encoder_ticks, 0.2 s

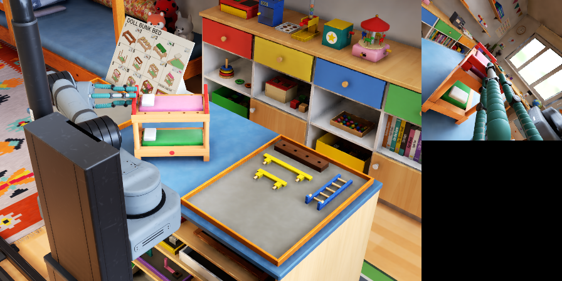R joints -86 10 79 51 -130 148 -16, 402 423 230, 71 -70 0, 0 0 100, 35. Torso joints 736. Base. Camera -576 -858 1106, 61 57 -55, 69 -73 1
1067,2167,2948,2631,572,3733,1869,35,736,0,0,2048

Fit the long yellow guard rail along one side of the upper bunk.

1059,2158,2971,2558,506,3804,1765,36,736,0,0,2048
